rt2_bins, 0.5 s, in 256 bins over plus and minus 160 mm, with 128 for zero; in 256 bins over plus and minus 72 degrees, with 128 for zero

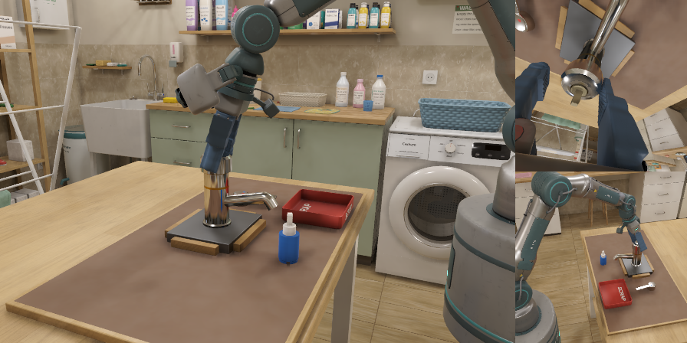R 539 400 163, 28 14 -95, -41 91 1, 76. Camera 49 972 354, 54 -80 -26, -83 -56 1

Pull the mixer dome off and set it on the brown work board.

0 128 128 128 128 128 128 154
